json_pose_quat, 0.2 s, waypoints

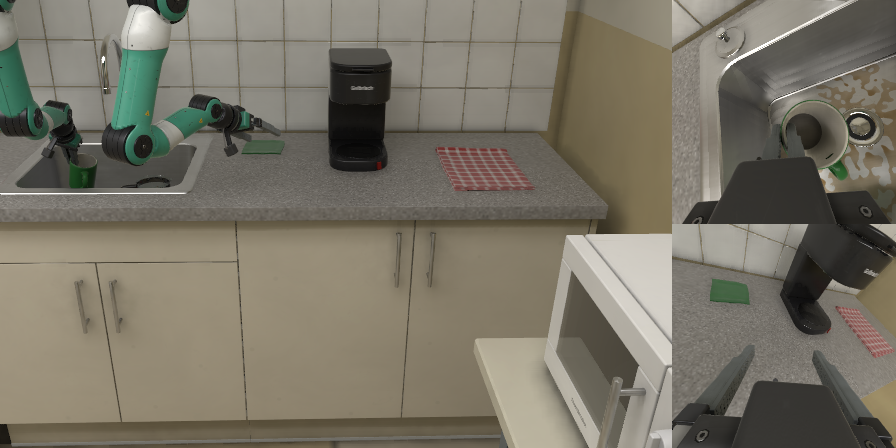R 304 -311 1073, 81 -30 -50, -16 -94 29, 80. L 400 329 907, 54 27 -80, 7 -96 -27, 7. Base. Camera -1338 -847 1644, 88 18 -44, 20 -98 1
{"right": {"position": [0.304, -0.311, 1.073], "rotation": [0.171, 0.866, -0.001, 0.470], "gripper": 0.080}, "left": {"position": [0.400, 0.329, 0.907], "rotation": [0.142, -0.949, 0.004, -0.282], "gripper": 0.007}, "base": [0.000, 0.000, 0.000]}

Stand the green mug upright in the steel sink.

{"right": {"position": [0.305, -0.311, 1.073]}, "left": {"position": [0.393, 0.326, 0.885], "rotation": [0.075, -0.963, -0.062, -0.253], "gripper": 0.000}}
